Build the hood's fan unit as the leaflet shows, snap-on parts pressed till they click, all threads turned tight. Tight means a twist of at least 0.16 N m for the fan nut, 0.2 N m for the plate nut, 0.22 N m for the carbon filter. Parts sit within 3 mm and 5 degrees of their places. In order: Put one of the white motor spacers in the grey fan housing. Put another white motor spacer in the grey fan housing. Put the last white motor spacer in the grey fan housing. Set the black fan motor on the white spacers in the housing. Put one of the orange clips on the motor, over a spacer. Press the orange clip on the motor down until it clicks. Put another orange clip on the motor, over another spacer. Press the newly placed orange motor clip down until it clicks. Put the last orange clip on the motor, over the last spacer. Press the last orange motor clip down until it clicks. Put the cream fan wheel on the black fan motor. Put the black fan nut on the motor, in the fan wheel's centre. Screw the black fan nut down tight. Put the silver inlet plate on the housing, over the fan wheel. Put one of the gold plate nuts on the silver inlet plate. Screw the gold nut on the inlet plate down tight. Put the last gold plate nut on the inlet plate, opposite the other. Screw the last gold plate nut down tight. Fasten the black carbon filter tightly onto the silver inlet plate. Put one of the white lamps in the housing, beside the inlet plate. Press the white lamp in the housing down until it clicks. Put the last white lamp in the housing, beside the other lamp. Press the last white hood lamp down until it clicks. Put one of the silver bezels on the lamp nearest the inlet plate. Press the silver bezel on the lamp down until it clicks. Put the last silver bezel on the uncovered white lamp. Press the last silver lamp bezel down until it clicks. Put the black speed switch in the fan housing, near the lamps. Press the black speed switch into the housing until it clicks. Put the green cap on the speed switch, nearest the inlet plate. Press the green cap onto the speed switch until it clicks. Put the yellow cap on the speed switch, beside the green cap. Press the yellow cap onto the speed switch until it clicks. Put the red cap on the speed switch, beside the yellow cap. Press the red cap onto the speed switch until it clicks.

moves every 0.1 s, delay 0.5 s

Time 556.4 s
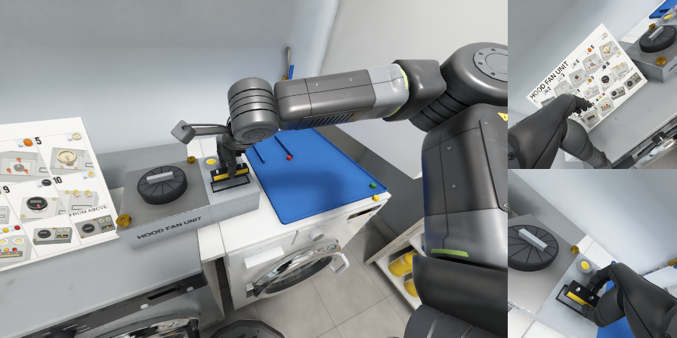C542 R487581332500600500462500592026t515526624i524566626m506566625r490543556l478542550e576522314 L378565256500600500525500403096t515512623i521394624m504394625r487393622l472396602e375562170 E480535

hold
hold
hold
hold
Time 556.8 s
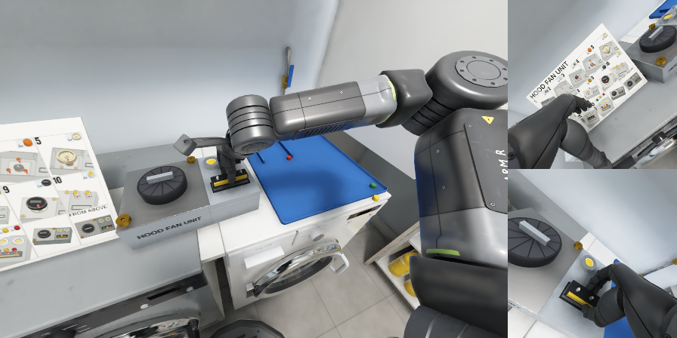C542 R487585332500600500462500592026t515526624i524566626m506566625r490543556l478542550e575524315 L378565256500600500525500403096t515512623i521394624m504394625r487393622l472396602e375562170 E480535

hold
hold
hold
R502499499
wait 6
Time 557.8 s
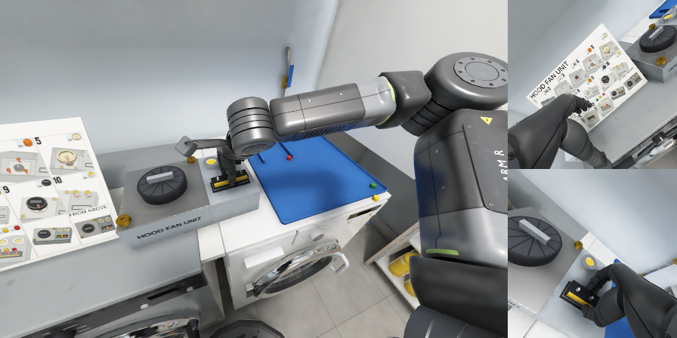C542 R487586332500600500462500592026t515526624i524566626m506566625r490543556l478542550e576524315 L378565256500600500525500403096t515512623i521394624m504394625r487393622l472396602e375562170 E480535

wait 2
R501499502495500497500
R501500503491499494500t501516496i499492497m500493498
R501500503492499495500t501517496i499491497
R501501501
R501501499m499492497
R500501498
R499500499
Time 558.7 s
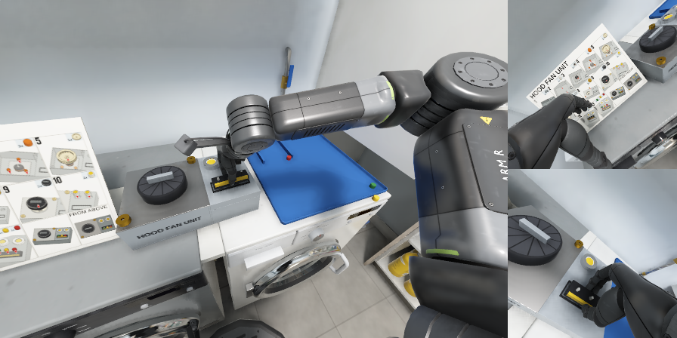C542 R487585333504600494461506592026t515526624i524566626m507566625r490543556l478542550e574524315 L378565256500600500525500403096t515512623i521394624m504394625r487393622l472396602e375562170 E480535

R499500499500501501500e498497499
R500500500499501503500
R502501500498501504500
R502501501
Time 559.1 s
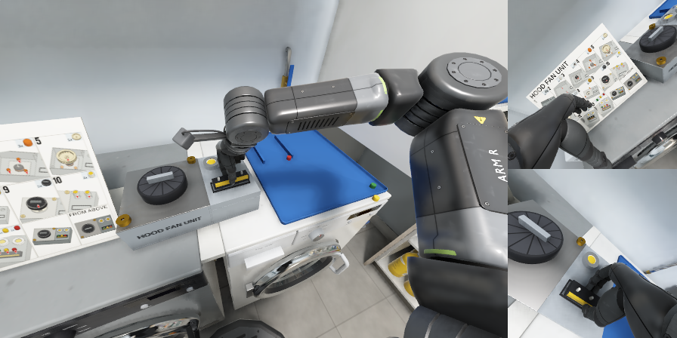C542 R487586332506599491461510592025t515526624i524566625m506566625r490543556l478542550e574524316 L378565256500600500525500403096t515512623i521394624m504394625r487393622l472396602e375562170 E480535

R501500502
R501500502501500500500
R501500502502500501500
R502500501504500502500
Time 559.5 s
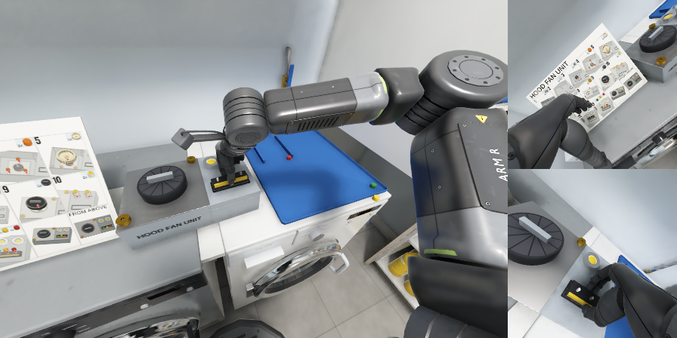C542 R487586332503600490462510592025t515526624i524565625m506566625r490543556l478542550e574524315 L378564256500600500525500403096t515512623i521394624m504394625r487393622l472396602e375562170 E480535

R502500500506500503500
R503501500507500503500
R502501499507500503500
R502501499505500502500m500494498
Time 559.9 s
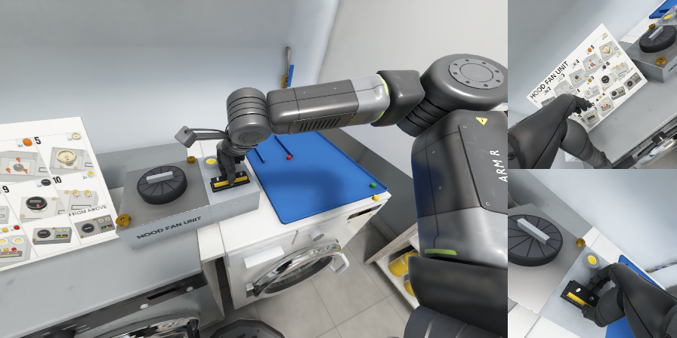C542 R487586333501600491462509592025t515525625i524565625m506565625r490543556l478542550e575525316 L378564256500600500525500403096t515512623i521394624m504394625r487393622l472396602e375562170 E480535

R502501499
hold
hold
Rt501519495
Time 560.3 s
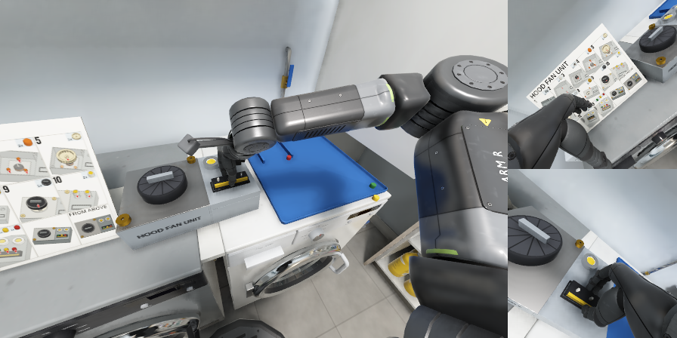C542 R487587332498600499461500592025t515525625i524565625m506565625r490543556l478542550e577525315 L378564256500600500525500403096t515512623i521394624m504394625r487393622l472396602e375562170 E480535

Rt501514496i499493498m500495498
Rt500505499i500498499m500498499
R501500500t500499500i500501500m500501500
Rt500498500i500501500
Rt500498500i500501500m500502500
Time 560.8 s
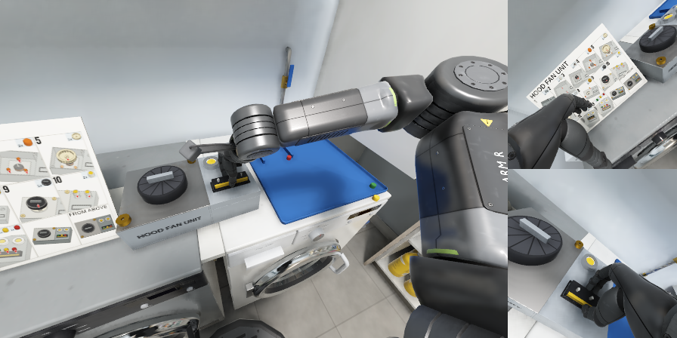C542 R487587332497600501461498592026t515525624i524566625m507566625r490543556l478542550e577525315 L378564256500600500525500403096t515512623i521394624m504394625r487393622l472396602e375562170 E480535

Rt500498500i500502500m500502500
Rt500496500i500504500m500504500
Rt500497500m500504500r500499501l500500501
R501499500t500499500r500498504l500498504
Rt500501500i500501500l501497504
Ri500501500r500499506l501499503
R502495500r500499505l501500502
R503492499t500503500i500497500m500497500r500499506l501500505
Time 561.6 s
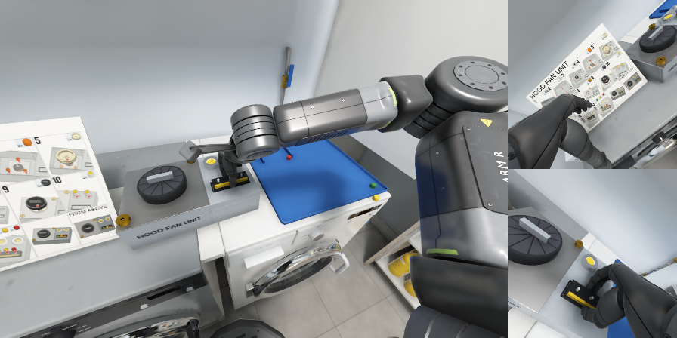C542 R487587332497600501461498592035t515521624i524570625m507570625r490543556l478542550e577525315 L378564256500600500525500403096t515512623i521394624m504394625r487393622l472396602e375562170 E480535

R503491499t500509500i500491500m500491500
R503494499t500512500i500488500m500488500
Rt500502500i500499500m500499500l500500501
Rt500508498i499496499m499496498r500500498l500500499
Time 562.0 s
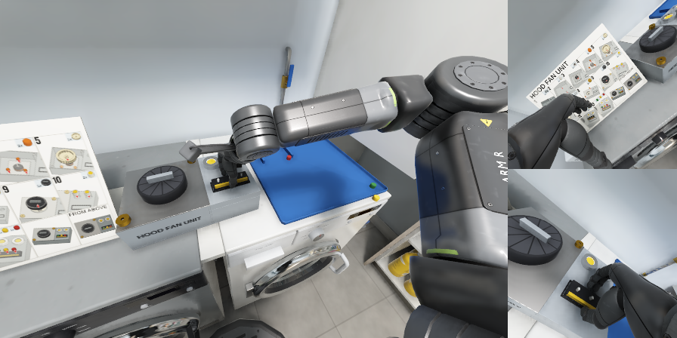C542 R487587332497600501461498592036t515521624i524572625m507572625r490541562l479540555e577525315 L378564256500600500525500403096t515512623i521394624m504394625r487393622l472396602e375562170 E480535

Rt500503500i500497500m500497500r499500500l500499500
hold
R501500500t500498500i500501500m500501500r500500501l500500501
R501501500t500507498i499496499m500496499r500501499l500501499
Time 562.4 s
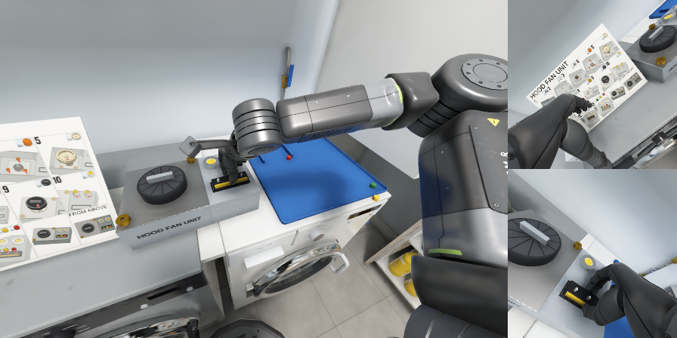C542 R488584332497600501461498592017t515530624i524562626m507563626r490540566l479539559e578524314 L378564256500600500525500403096t515512623i521394624m504394625r487393622l472396602e375562170 E480535

R501504500t500501500i500499500m500499500r500501500l500501500
R501507500t500504499i500498499m500498499
R501510500t501509497i499495498m499496498r500500497l500500498e499500501
R501513501t502514495i499492497m499493497e498502502
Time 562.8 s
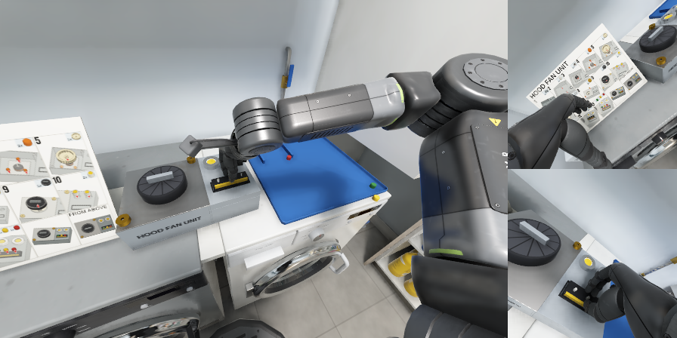C542 R488584332497600501461498592012t515533624i524560625m507560625r490540566l479539559e578524314 L378564256500600500525500403096t515512623i521394624m504394625r487393622l472396602e375562170 E480535

R501514502t502513496l501500497
R501514503r500500497l501501498
R501514503i499498500l501501498
R501512504t501507498m500499500r500500497l500500498
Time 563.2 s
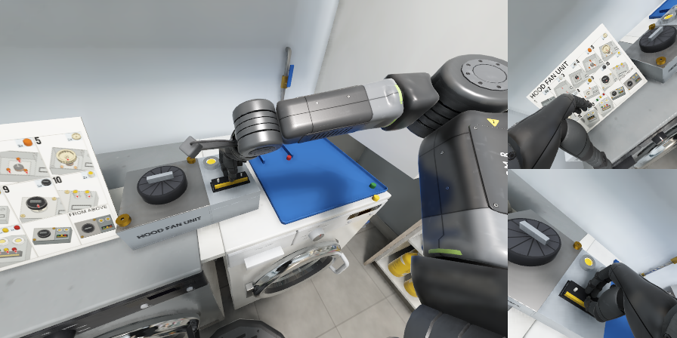C542 R488585332497600502461497592006t515537623i523558624m506558624r490541566l479540559e578525315 L378564256500600500525500403096t515512623i521394624m504394625r487393622l472396602e375562170 E480535

R501508504t501504499i500500501m500500501r500500497l500500498
R501503504t501503500m500501501
R501499504t501498501i501505501m501506501r500500501l500500501
R501496503t500488502i501514502m501514502r500499503l501498503
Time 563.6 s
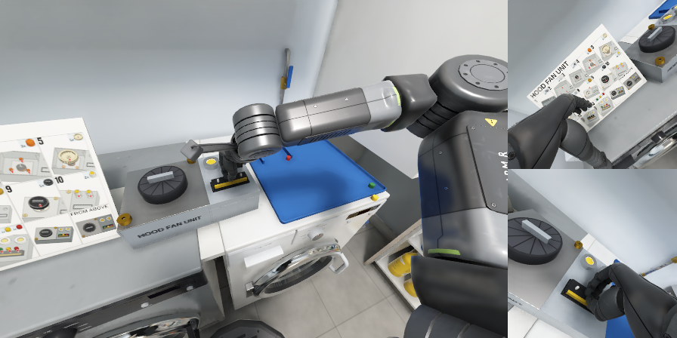C542 R488586332496600502461497592000t515543621i523553623m506553622r490540562l479540556e577525316 L378565256500600500525500403096t515512623i521394624m504394625r487393622l472396602e375562171 E480535

R501496502t500482502i502518501m501517502r500500506l500499505
Rt500483502i500514501m500513502
R501498500t500490501r500501503l500500503
Rr500500502
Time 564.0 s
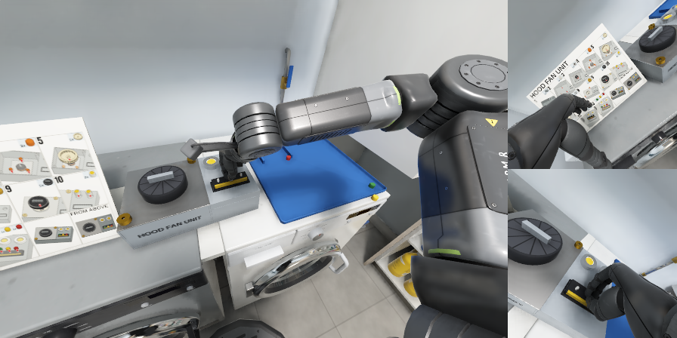C542 R488585332497600501461498592000t515541622i523553624m506554623r490540559l478540554e578524315 L378565256500600500525500403096t515512623i521394624m504394625r487393622l472396602e375562171 E480535

hold
R501500500
R501503500
R501507500
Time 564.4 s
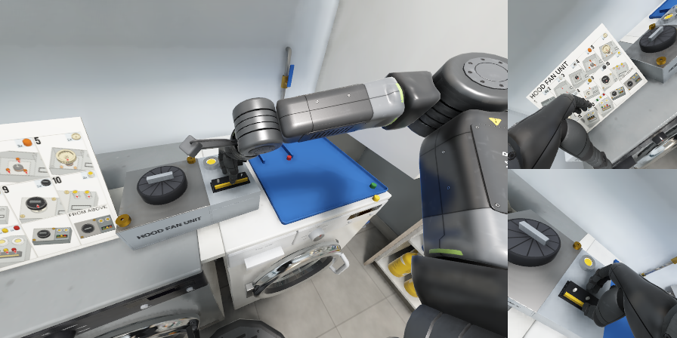C542 R488585332497600501461498592033t515523624i524571625m506571625r490540565l478539558e578524314 L378564256500600500525500403096t515512623i521394624m504394625r487393622l472396602e375562170 E480535

R501509500
R501509500
R501506499
hold
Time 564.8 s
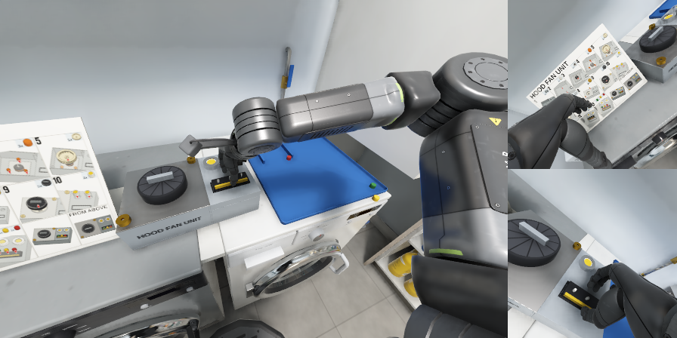C542 R488585332497600501461498592036t515521624i523572625m506572626r490540566l479539559e578524314 L378565256500600500525500403096t515512623i521394624m504394625r487393622l472396602e375562170 E480535

hold
Rt500504500i500498500m500497500
Rt500506500i500496500m500494500
Rt500506500i500496500
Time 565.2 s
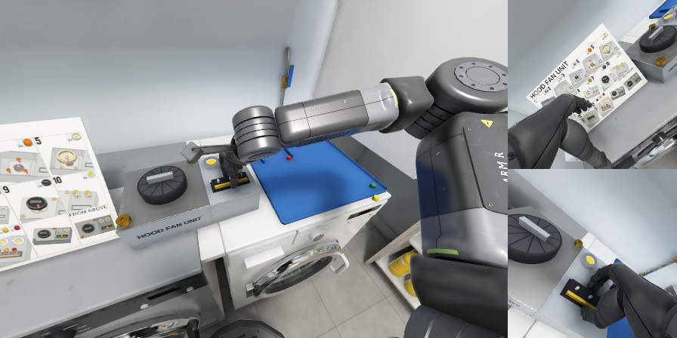C542 R488588332497600501461498592036t515521624i523572625m506572626r490540566l479539559e577526315 L378565256500600500525500403096t515512623i521394624m504394625r487393622l472396602e375562170 E480535

Rt500505500i500495500m500497500
Rt500501500i500499500m500498499
Rt500508498i500497499m500495498r500500499l500500499
Rt501515496i499494498m500492497r500500497l501500497
Rt502519494i499492498m499490496
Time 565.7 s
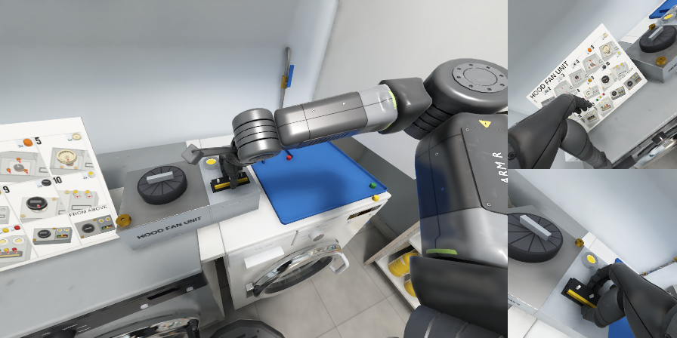C542 R488588332497600501461498592029t515525625i523569625m506569626r490540566l479539559e577526315 L378565256500600500525500403096t515512623i521394624m504394625r487393622l472396602e375562170 E480535

R501499500i499492498r500500497l501501497
R501497500t501518495i499491498m499489497r500500497l501501497
R501495501r500500497
Rr500500497l500500498
hold
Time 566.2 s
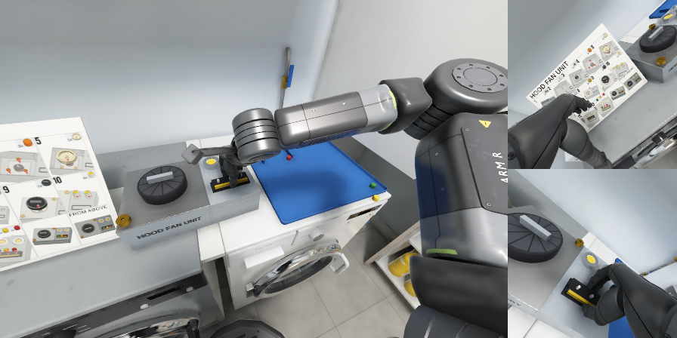C542 R488588332497600501461498592026t515527624i523568625m506567625r490540564l479539557e577526315 L378565256500600500525500403096t515512623i521394624m504394625r487393622l472396602e375562170 E480535

Rt502520494r500501497l500500498
hold
hold
R501497500t501510498i500496499m500495498
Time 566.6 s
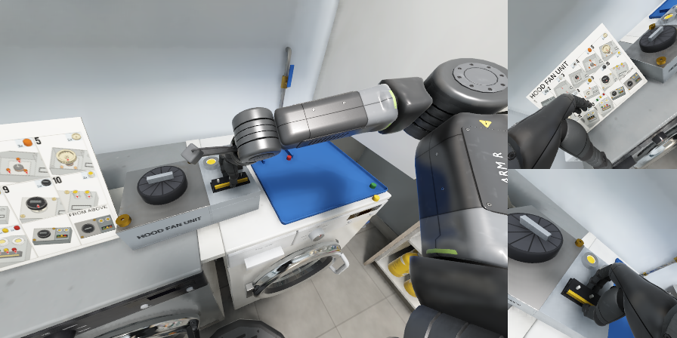C542 R488588332497600501461498592025t515527625i523567625m506567626r490540560l479540554e577526315 L378565256500600500525500403096t515512623i521394624m504394625r487393622l472396602e375562170 E480535

Rt499500500i499500500m500499500r500499501l500500501
Rt500499500i500501500m500501500
Rt500499500i500502500m500502500
R502500499t500499500i500503500m500503500
Rt500498500i500503500m500503500
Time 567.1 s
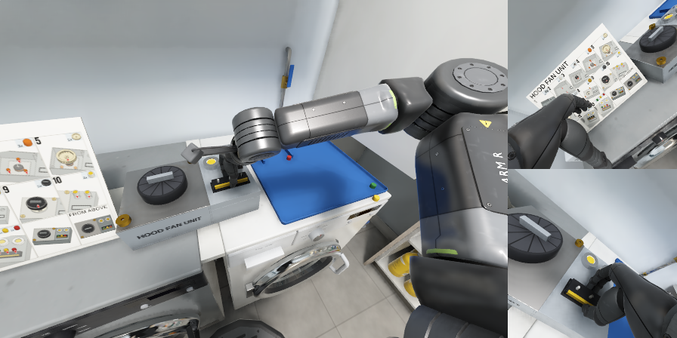C542 R488588332497600501461498592026t515526625i523567625m506567626r491541557l479540552e577526315 L378565256500600500525500403096t515512623i521394624m504394625r487393622l472396602e375562170 E480535

Rt500495499i500505500m500505499r500500502l500500502
Rt500496499i500503500l501498503
Rt500498500r499501504l500499505
Rr499500504
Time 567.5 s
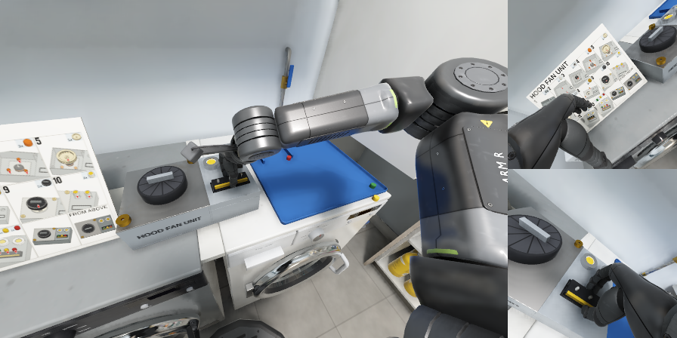C542 R488587332497600501461497592030t515524625i523569625m506569626r491540558l479540553e577526315 L378565256500600500525500403096t515512623i521394624m504394625r487393622l472396602e375562170 E480535

R501498500r500500502l500501503
R501493500r500500502
R501486500r500500502e501493496
R501483500e501491495
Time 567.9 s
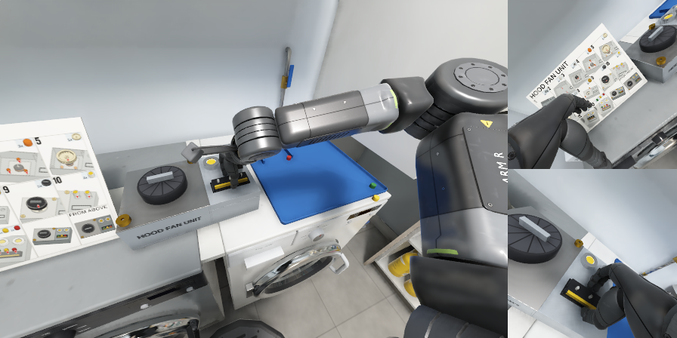C542 R488588332497600501461498592039t515520624i523573625m506574625r490540562l479538557e578526315 L378565256500600500525500403096t515512623i521394624m504394625r487393622l472396602e375562170 E480535

R501483500e501491495
R501489500r500500501
R501495500
hold
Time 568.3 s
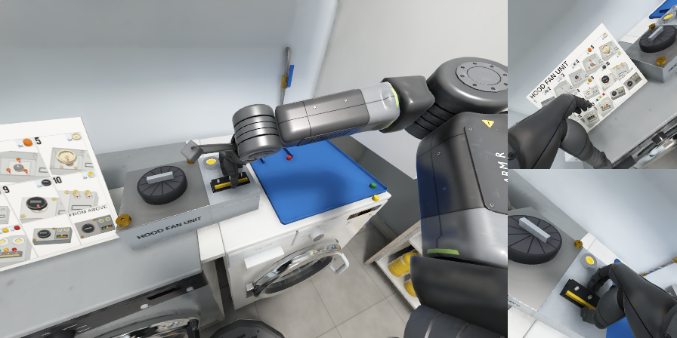C542 R488585332497600501461498592039t515520625i523573625m506574625r490540565l479539559e578525314 L378565256500600500525500403096t515512623i521394624m504394625r487393622l472396602e375562170 E480535

hold
hold
B500499499
B501490489
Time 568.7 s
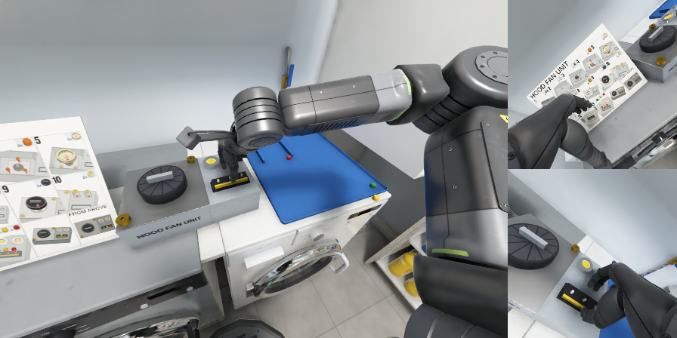C542 R488581332497600501461498592039t515520625i523573625m506574625r490540566l479539559e578522313 L378564256500600500525500403096t515512623i521394624m504394625r487393622l472396602e375562170 E480535

B501476472
B501464457
B501461453
B502469463
B501484481
hold
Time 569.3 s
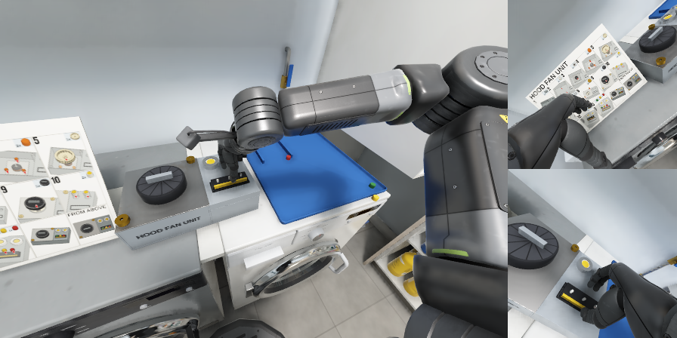C542 R489581332498600502461498592039t515520625i523573625m506574625r490540566l479539559e583522314 L378565256501600500525500403096t515512623i521394624m504394625r487393622l472396602e378562174 E480535

hold
hold
hold
hold
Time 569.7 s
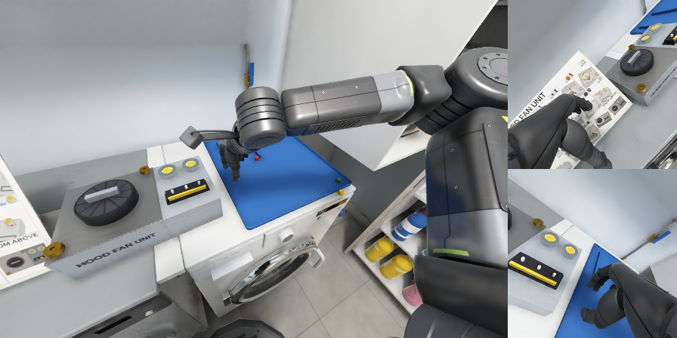C543 R488581332496600501461498592039t515520625i523573625m506574625r490540566l479539559e576522312 L378563256499600500525500403096t515512623i521394624m504394625r487393622l472396602e372562169 E480535

hold
hold
hold
hold
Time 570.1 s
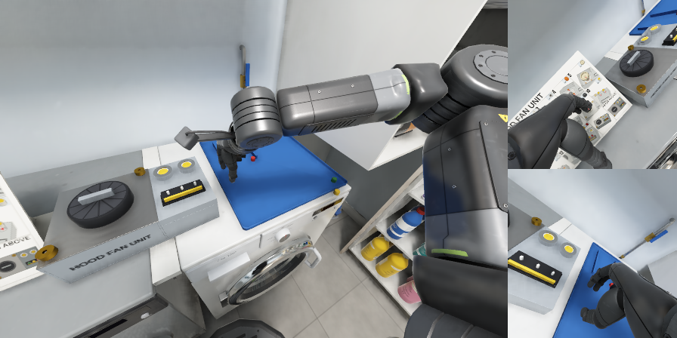C542 R488581332497600501461498592039t515520625i523573625m506574625r490540566l479539559e579522314 L378565256501600500525500403096t515512623i521394624m504394625r487393622l472396602e376562171 E480535

hold
R503494501
R504489501500502500500t500504500i500497500m500497500
R509489502500505500500t500506500i500495500m500495500
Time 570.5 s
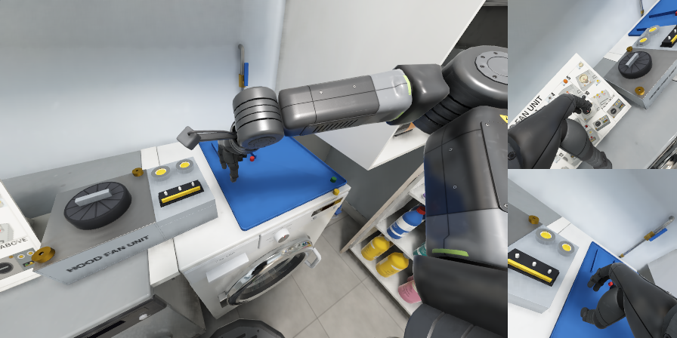C542 R488581332497600501461498592039t515520625i523573625m506574625r490540566l479539559e578522313 L378564256500600500525500403096t515512623i521394624m504394625r487393622l472396602e375562170 E480535

R515495503500509500500t500506500m500495500
R523501506500514500500t500505500i501495500m500495500
R529505509500518500500t500503499i500499500m500499500
R533507510500520500500t501509498i500496499m500496499r500501498l500500499e512500495
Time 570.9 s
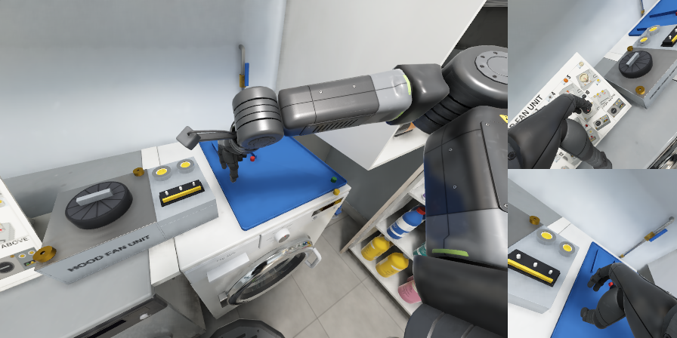C542 R488580332497600501461498592039t515520625i523573625m506574625r490540566l479539559e579521313 L378564256500600500525500403096t515512623i521394624m504394625r487393622l472396602e375562170 E480535

R534508510499521500500t500502500i500499500m500499500r500501500l500500501
R534507509500521500500t500507498i500496499m500496499r500500499l500500499
R534508509500521499500t499496501i500500501m500500501r500500501l500500501
R534508510500521499500
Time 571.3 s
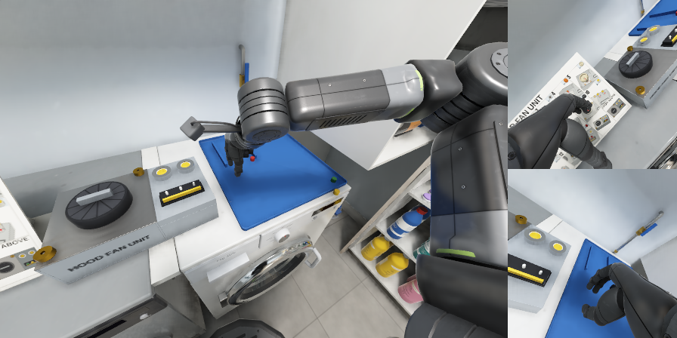C542 R494578334497600502475498597025t515527625i524567625m506567625r490540566l479539559e582522311 L378564256500600500525500403096t515512623i521394624m504394625r487393622l472396602e375562170 E480535

R534508510499521499500t500495501
R533507510499520500500e511503495
R534507509499521500500
R534507509500521499500
